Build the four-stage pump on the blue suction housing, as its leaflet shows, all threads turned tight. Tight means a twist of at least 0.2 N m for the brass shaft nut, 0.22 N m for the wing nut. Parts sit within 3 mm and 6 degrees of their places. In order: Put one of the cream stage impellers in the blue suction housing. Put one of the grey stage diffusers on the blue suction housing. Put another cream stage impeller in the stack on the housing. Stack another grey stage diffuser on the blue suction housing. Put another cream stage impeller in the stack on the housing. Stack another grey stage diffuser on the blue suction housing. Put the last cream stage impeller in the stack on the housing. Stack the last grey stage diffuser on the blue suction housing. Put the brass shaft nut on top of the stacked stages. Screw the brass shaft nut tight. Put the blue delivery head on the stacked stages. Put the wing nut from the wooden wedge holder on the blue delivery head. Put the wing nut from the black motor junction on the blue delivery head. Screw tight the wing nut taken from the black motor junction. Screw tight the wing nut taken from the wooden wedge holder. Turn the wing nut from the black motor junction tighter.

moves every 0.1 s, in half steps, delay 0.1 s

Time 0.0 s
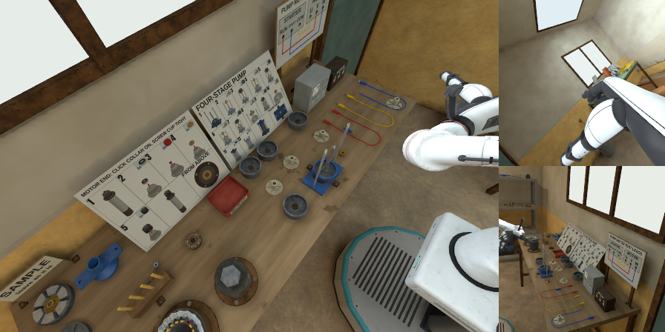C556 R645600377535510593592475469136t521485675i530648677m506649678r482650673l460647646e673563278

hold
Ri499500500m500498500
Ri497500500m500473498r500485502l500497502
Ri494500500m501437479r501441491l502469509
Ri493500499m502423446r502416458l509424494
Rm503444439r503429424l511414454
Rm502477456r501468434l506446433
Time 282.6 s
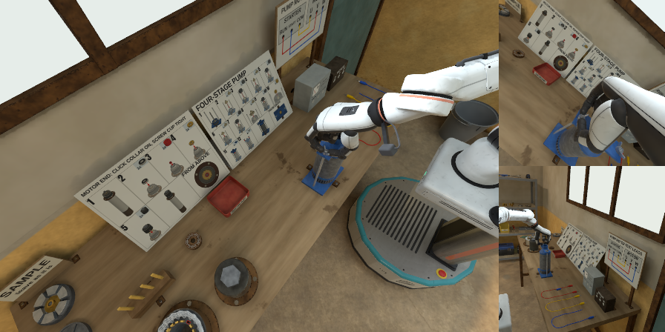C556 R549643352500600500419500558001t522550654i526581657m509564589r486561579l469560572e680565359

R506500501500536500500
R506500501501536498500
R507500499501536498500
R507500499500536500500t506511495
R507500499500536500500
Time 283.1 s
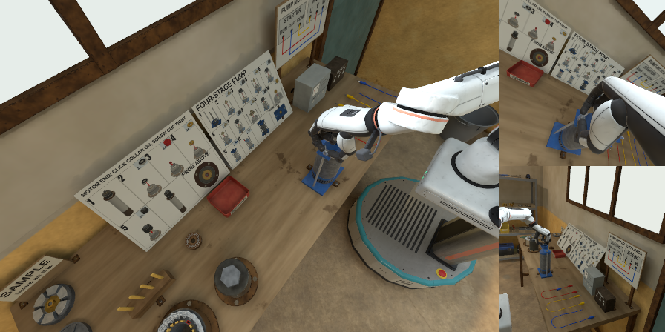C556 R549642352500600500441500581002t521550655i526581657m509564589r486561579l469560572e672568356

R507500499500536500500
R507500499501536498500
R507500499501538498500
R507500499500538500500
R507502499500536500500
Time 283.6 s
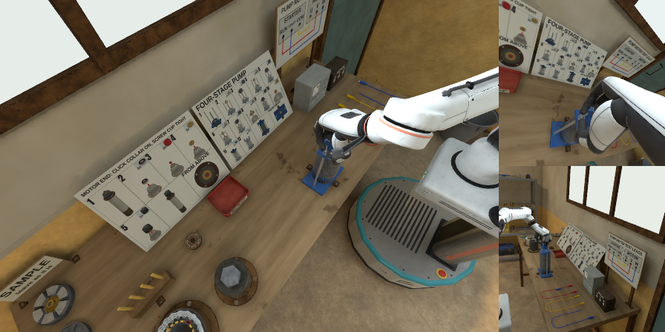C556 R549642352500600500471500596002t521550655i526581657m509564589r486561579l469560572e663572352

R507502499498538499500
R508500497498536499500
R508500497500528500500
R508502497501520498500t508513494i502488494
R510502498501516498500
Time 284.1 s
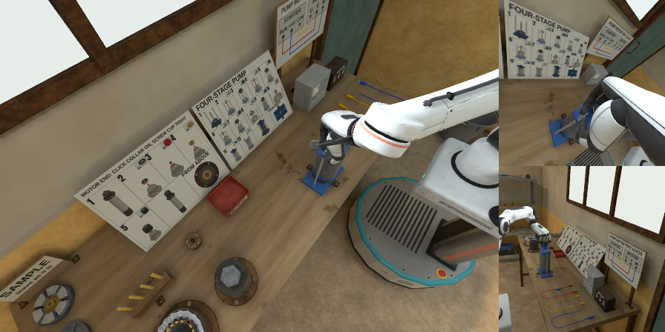C556 R548642352499600500500500600002t520549655i526581657m509564589r486561579l469560572e654578349

R510500498498514499500
R510500498498514499500
R510500498500514500500
hold
Rt510513494i502489495
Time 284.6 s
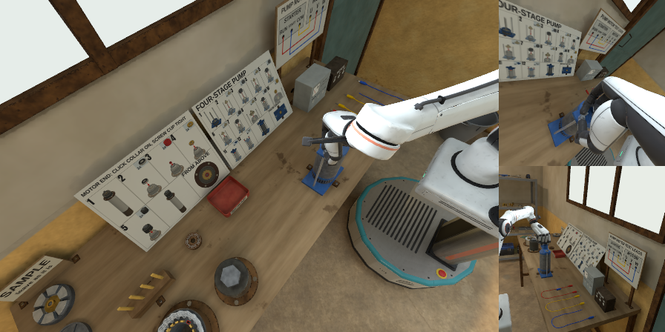C556 R548642352499600500510500599002t520549655i526581657m509564589r486561579l469560572e650581348

hold
hold
R510502498499490497500t505507497i501494497
R511504496499476497500t499500500i499500500
R511504496498470499500t499499500i499501500
R511502496498470499500t498498500i499502500
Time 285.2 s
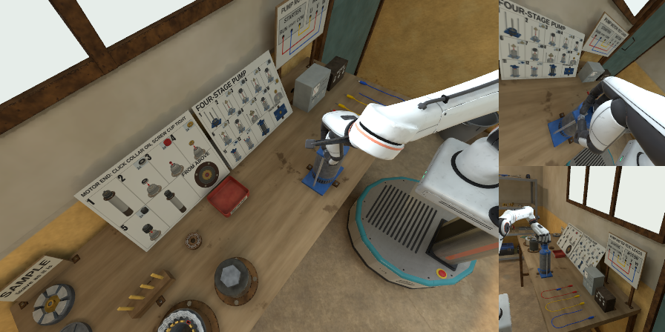C556 R549642352500600500502500600002t521549655i526581657m509564589r486561579l469560572e653579349

R510500498500476500500t500497500i500502500
R505494498499486502500t500496500i500502500
R503492499499494502500t502493500i499509500m500499506r500498505l501498505
R504486502t503495500i499508499m500499508l500498504
R505470503500496500500m499501510r500497510l501497508
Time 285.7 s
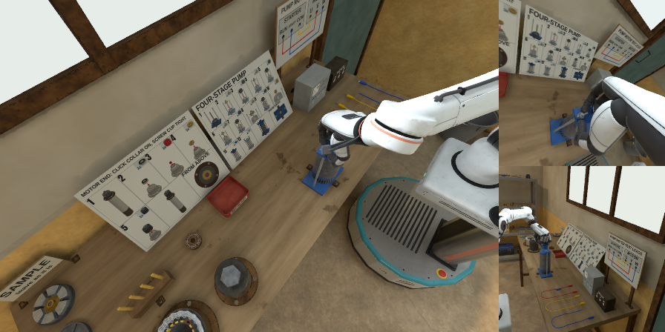C556 R550642352501600500483501599010t520544655i525587657m509563590r486561580l469559573e659575351

R508456506500490500500t502500500i500501500m499500509r500499506l500499505
R513460515500480500500i500499500m500499507r500500505l500500505
R519472520499470502500i500498500m500500503r500500503l500500502
R520478523499464502500t501500500m500500503r500500503l501500502
R521480521501464503500m500500502r500500503l501500502
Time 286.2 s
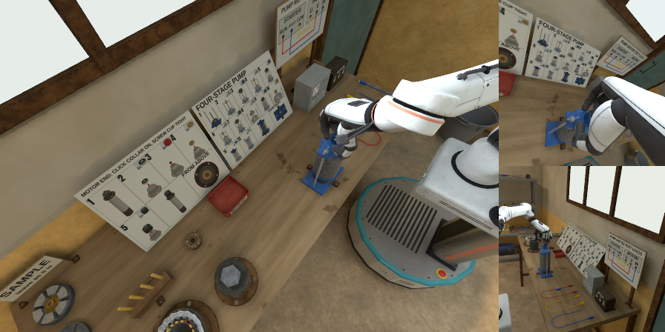C556 R552634354501600499469501595014t524542655i524592657m509562603r486558590l469557581e667570354

R521482521502464501500r500499502l501500502
R523484522500462500500m500500501r500499502
R521488521499464502500m500500501l500499501
R521490521499464502500
R521494521499464502500
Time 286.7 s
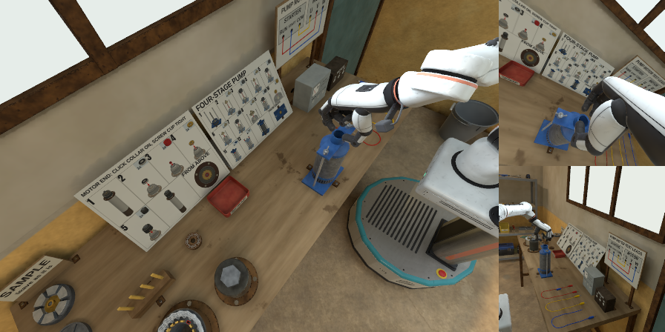C556 R557630360501600500438501578014t524542655i524592656m509562605r486557594l470556584e683565360

R520496523501462503500l501500501
R520498523499462502500
R520496523499464502500
R520496523499464502500
R521498521500464500500
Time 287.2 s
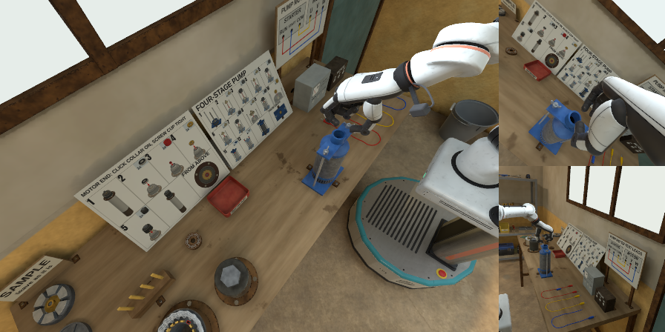C556 R562630365501600500414501552014t524542655i524592656m509562605r486557594l470556585e696563363

R521498521500464500500
R520498523499464502500
R520498523499464502500
R520500523500464500500
R520498523500464500500
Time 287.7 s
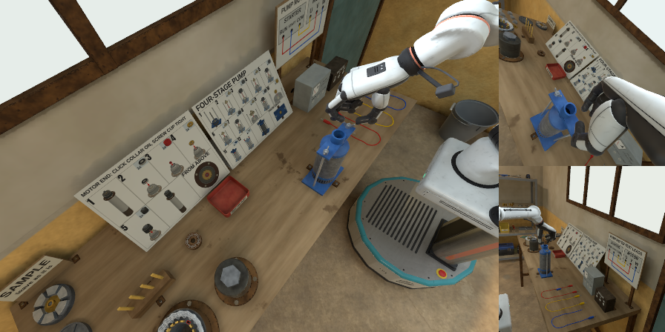C556 R567630371501600500402501519014t524542655i524592656m509562605r486557594l470556585e703562364

R518500522500464500500
R517512519498464499500
R513526515498466499500
R509532509500472500500
R505532504500480500500
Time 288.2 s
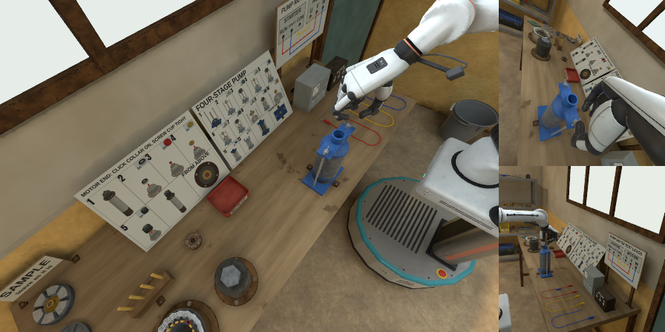C556 R571632375501600500401501484014t524542655i524592656m509562605r486557594l470556585e704562364

R504520502498490499500
hold
R502498501500500500500
R502498501
R502500501500498500500
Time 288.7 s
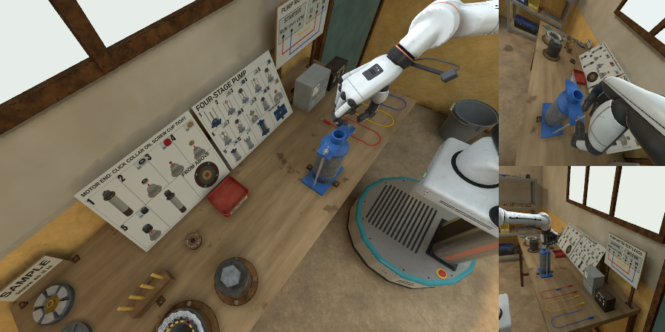C556 R571637376501600500403500475014t524542655i524592656m509562605r486557594l470556585e702562364

R501510503500492500500
R497518505501488503500
R496526505499490502500
R499528502500494500500
R502518501
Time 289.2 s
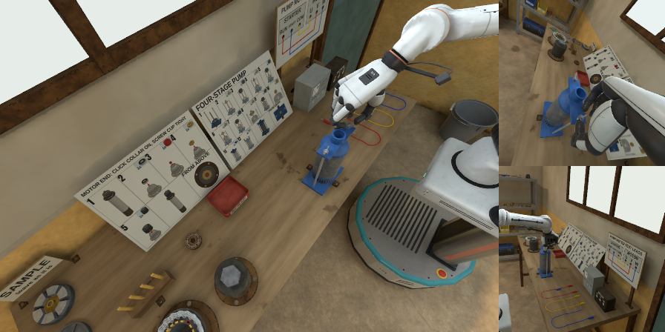C556 R570642377500600500405500468014t524542655i524592656m509562605r486557594l470556585e699562365

hold
hold
Rt500502500i500498500
Rt500505500i501495500
hold
Ri501495500
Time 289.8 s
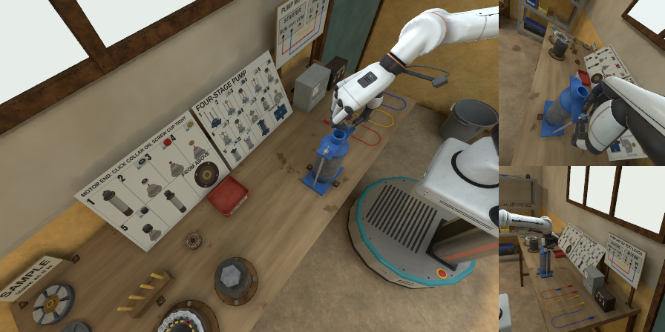C556 R570643376500600500405500468010t524545655i525589656m509562605r486557594l470556585e699562365

Rt500502500i500495500
Rt500502500
Rt500503500i500496500
Rt500499500i500500501
Rt501502498i501496498m500500499r500500498l500500498
Rt501507496i501493496m500499495r500500496l500500496
Rt502510495i502490495r500500496l501500496
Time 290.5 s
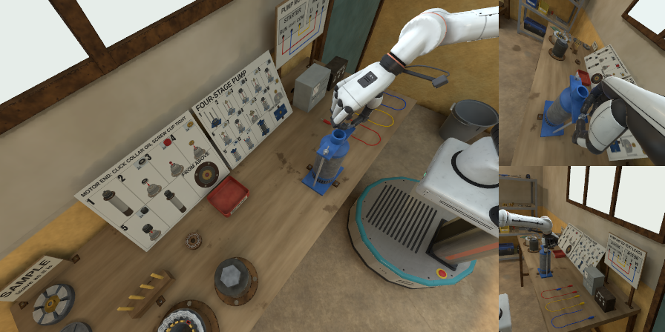C556 R570643376500600500405500467004t524548654i526583656m509562605r486557593l470556584e699562365

Rm500500495r500500496l501501496
Rt502509497i502490496m500500495r500500496l501501496
Rr500500496
Rm500500496r500501496l500501497
Rm500500496r499501496l500501497
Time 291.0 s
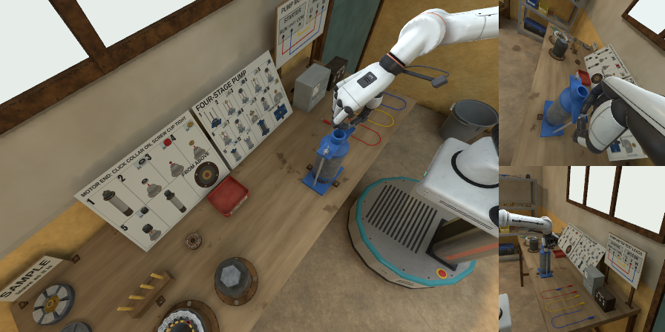C556 R570643377500600500405500467000t524550653i526582656m509561596r486557586l470557578e699562365

Rm500500496r499501496l500501497
Rm500500496r499501496l500501497
hold
Rm500502498r500502498l500501498
hold
R504498502500504500500
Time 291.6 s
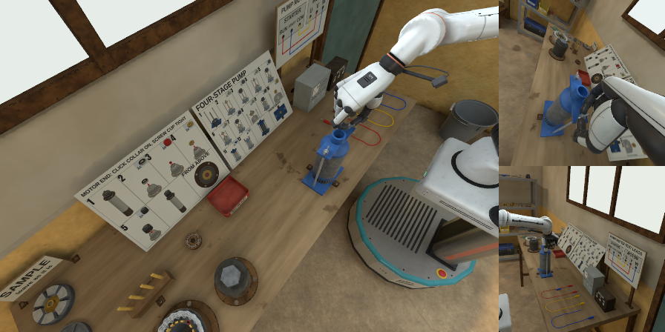C556 R570643377500600500405500467001t524550654i526582656m509563590r486559580l469559573e699562365

R504498502500516500500m500501499r499502499
R504498500500528500500
R504498500500534500500
R504498500500536500500
R504498500501536503500
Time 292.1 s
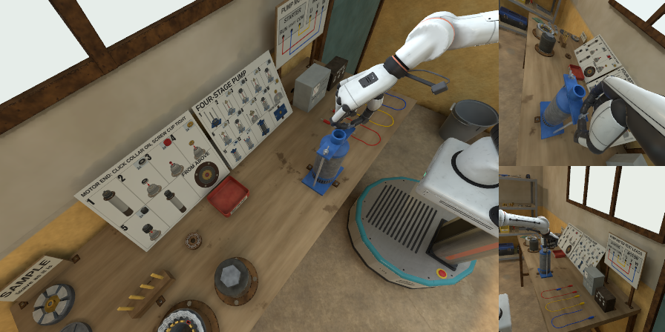C556 R570643377501600499401501488002t522550654i526582656m509564589r485561580l469559572e702562364

R504498500501536503500
R504498500500536500500t504510496i501489495
R504498500500536500500
R504498500502538501500
R504498502502538501500
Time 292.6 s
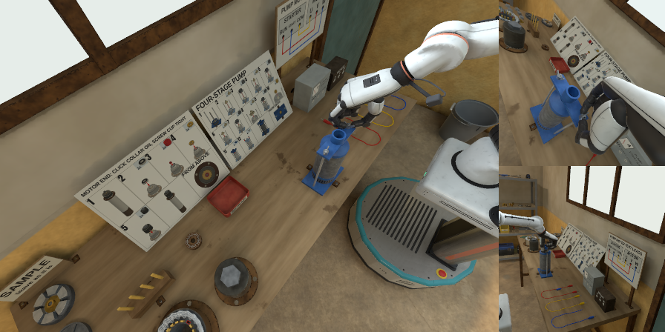C556 R571643376500600499402500520002t519550654i526582656m509564589r485561580l469559572e706562364

R505498503500538500500
R505498503501538498500
R506498501501538498500
R506498501500536500500
R505498503500528500500
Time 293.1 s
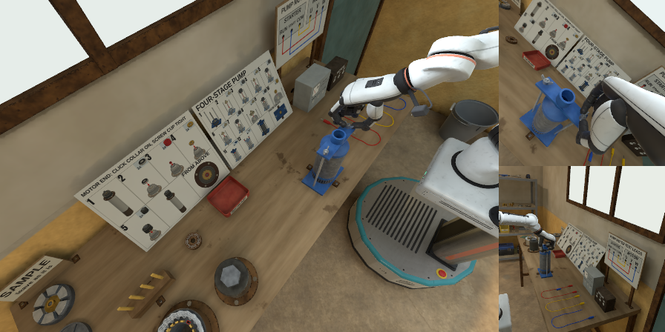C556 R571643376499600500414500551002t517550654i526583657m509564589r485561580l469559572e705562364

R505498503501518498500
R505498503501514498500
R505498503501516498500
R507498503501516498500
R507498503500516500500
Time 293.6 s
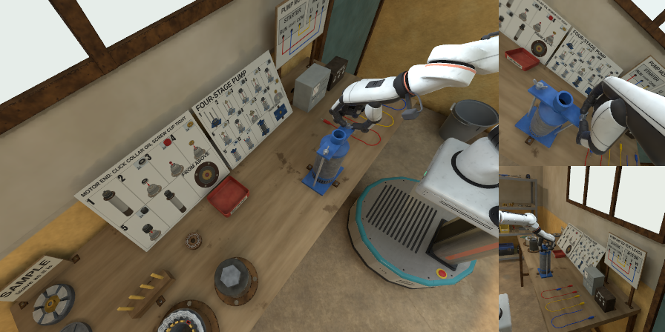C556 R570643376499600500423500564003t517549654i526582657m509564589r485561580l469559572e703562364

R508498502500516500500
R508498502501514498500
R508498502501514498500
R508498502500516500500
R508498502498516499500
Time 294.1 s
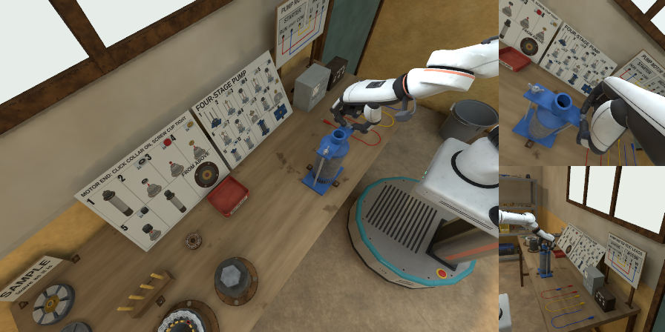C556 R570643376499600500430499571002t517550654i526583657m509564589r485561580l469559572e701562364

R508498502499516497500
R508498502501516498500
R508498502501516498500
R508498502500516500500
R508498502500516500500
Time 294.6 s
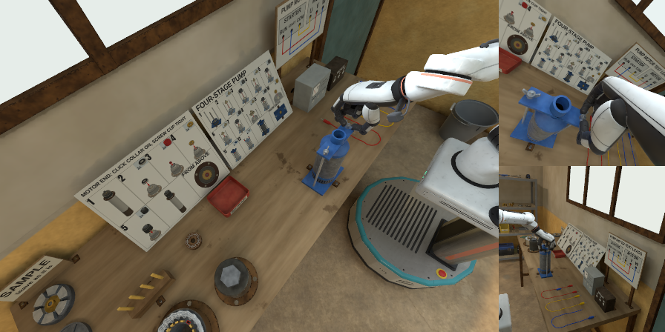C556 R570643376499600500439499579003t516549654i526582657m509564589r485561580l469559572e698562364

R508498502499516497500
R508498502499518497500
R509500500500526500500
R509500500500534500500
R509500500499530497500
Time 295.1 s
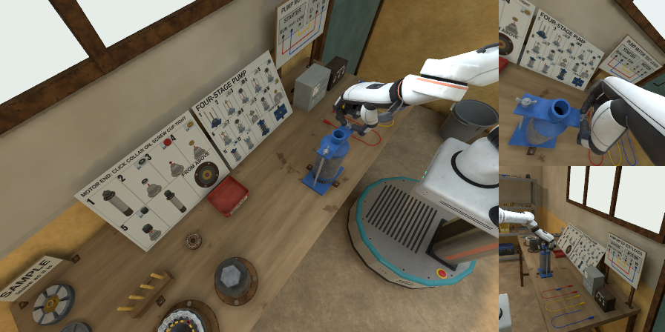C556 R570643376499600500452499588003t516549654i526583657m509564589r485561580l469559572e694563363

R511500501499520497500
R511500501498516499500
R511500501498516499500
R504498500500498500500
hold
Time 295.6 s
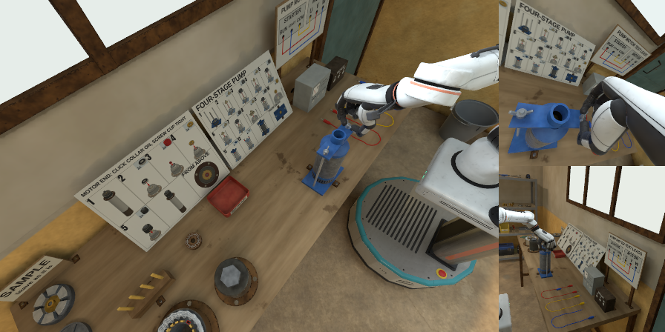C556 R570643376499600500464499593003t515549654i526582656m509564589r485561580l469559572e690563362

hold
hold
hold
R507498499501490498500t509511496
R511498501499474497500t509508497i502492496m500499502r500499502l501499502
R511498501499466497500t507501499i500501498m500499508l501498505
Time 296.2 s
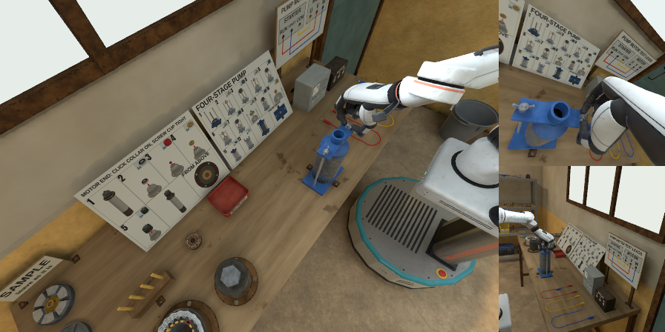C556 R570643376499600501454499589002t517550654i526582656m509564589r485561580l469559572e692563363

R509498500501466498500t505494501i499508500m500496512r500498507l501498507
R507494499500476500500t505492502i498509501m500498511r500497512l501497509
R504492500499488502500t504491502i498508501m500500509
R502490501t502496500l501498504
R504488502i500501500l501500502
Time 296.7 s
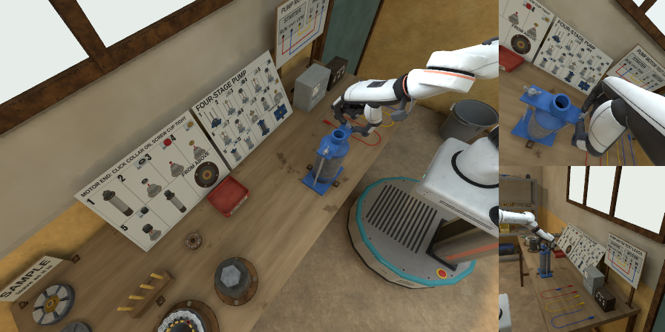C556 R571642376500600500435500576014t525541655i524592657m509561604r486557593l470555583e699562364

R505474503499502502500i500499500
R512462503501508503500
R522468506499518506500t500501500
R532486508499526511500t500497500i500502499
R538498509499530513500t499492500i499508499
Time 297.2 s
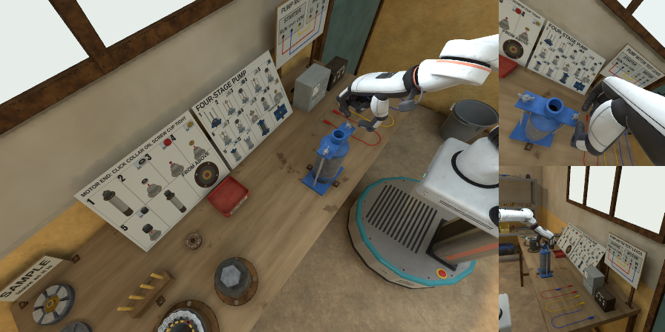C556 R574636377496600500443498582015t525541654i524592657m509562605r485557594l470555584e702562364

R538498509499532513500t495487508i497513508
R536494508501532512500t495486516i497516519
R536486508501532512500t498487519i499510518
R534470507501532512500t503490514
R532450506504532511500t501495507i500504504
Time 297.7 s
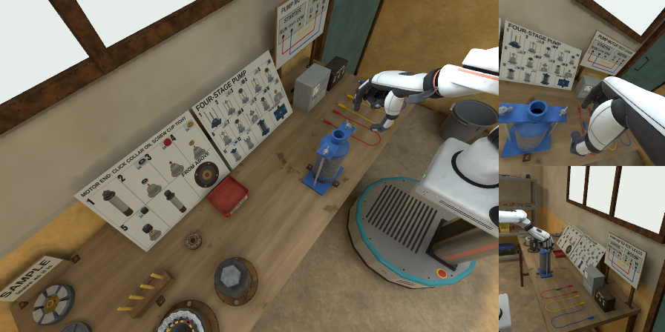C556 R583634379483599503470492595043t520522673i521611675m509562606r485557594l470555584e710563365

R529430505504532511500t500498502
R527420504505530509500t499499500
R520428505504524506500
R514448504502518505500
R508474502
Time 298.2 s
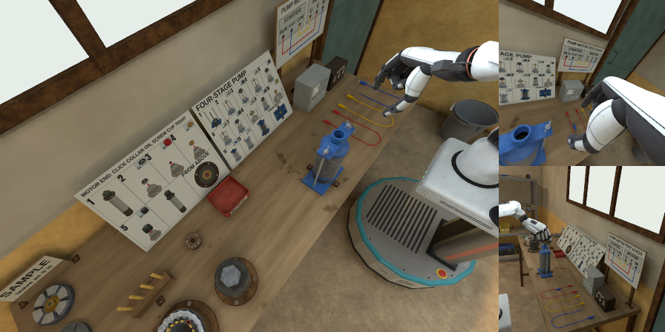C556 R589615381475596512496487599049t521518676i521615678m509562606r485557594l470555584e712563367

R502492501
hold
hold
hold
hold
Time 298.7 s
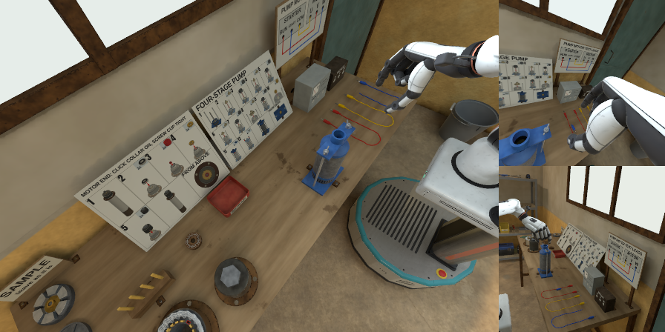C556 R589614381475596513499486599049t522518676i521615678m509562606r485557594l470555584e711563366

hold
hold
hold
hold
hold
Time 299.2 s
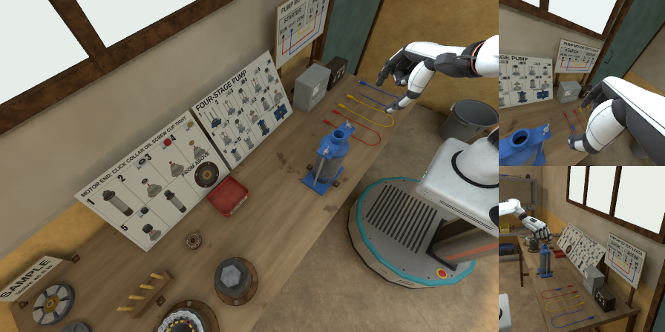C556 R589614381475596513499486599049t522518676i521615678m509562606r485557594l470555584e711563366

done
